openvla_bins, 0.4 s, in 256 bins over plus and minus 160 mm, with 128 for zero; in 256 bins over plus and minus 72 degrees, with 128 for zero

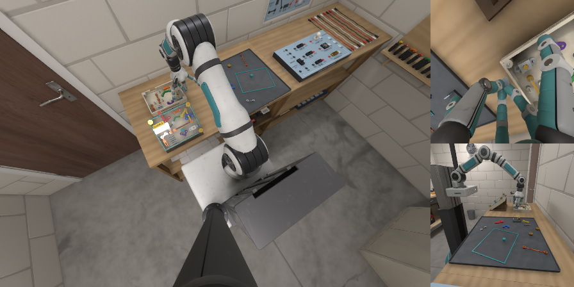R -199 -357 934, 12 41 91, -52 -75 41, 0, tips 0 -6 145, 93 -30 143, 6 7 147, -6 7 147, -94 -31 143. Base. Camera 825, 0 -36 -93

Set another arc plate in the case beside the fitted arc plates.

47 166 111 125 135 125 4 128 128 128 127 128 128 128 128 128 128 128 128 130 129 129 128 128 128
